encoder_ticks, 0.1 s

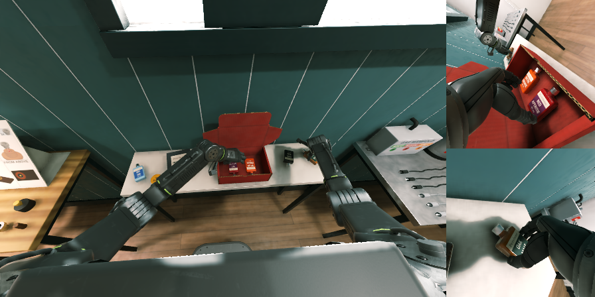R joints 27 31 -10 53 -2 -61 56, 543 -517 817, -9 -5 -99, 54 -84 0, 45, tips 13 11 105, 18 68 105, 3 68 105, -10 68 102, -23 67 92. L joints 32 10 -52 85 48 -56 -50, 490 -78 886, 29 -7 -95, -1 100 -7, 70, tips 12 1 105, 18 -82 106, 3 -81 106, -10 -82 102, -23 -78 91. Torso joints 831. Base. Head -4 53. Camera 127 -6 1492, 59 -4 -80, -6 -100 0
2357,2395,1939,2654,2023,1350,2685,45,13,11,105,18,68,105,3,68,105,-10,68,102,-23,67,92,2408,2166,1460,3012,2594,1407,1481,70,12,1,105,18,-82,106,3,-81,106,-10,-82,102,-23,-78,91,831,0,0,2048,2007,2654

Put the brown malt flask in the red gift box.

2351,2399,1942,2671,2027,1340,2680,30,15,40,97,17,52,103,3,59,103,-10,65,102,-23,64,92,2407,2251,1502,3147,2636,1317,1518,77,12,5,105,17,-84,105,3,-85,105,-10,-85,102,-23,-83,89,830,0,0,2048,2006,2653
